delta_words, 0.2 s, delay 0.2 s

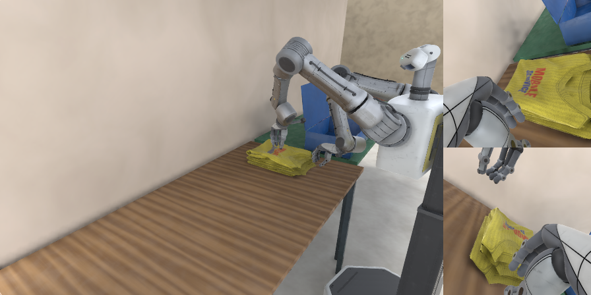R 495 639 1389, -21 93 31, -53 -37 76, 22, tips 15 32 134, 25 69 135, 7 70 135, -12 70 132. L 290 540 1400, 1 100 4, 14 4 -99, 26, tips 15 -30 134, 25 -72 135, 6 -72 135, -12 -72 132. Base. Camera 741, -1 36 93, 100 2 0

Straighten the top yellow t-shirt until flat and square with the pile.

R right 0 close 1t500500500i500500500m500501500r500499500 L left 24 up 18 near 5 tipnear 2 ccw 10t500501500i500499500m500500500r500500501 B500500500
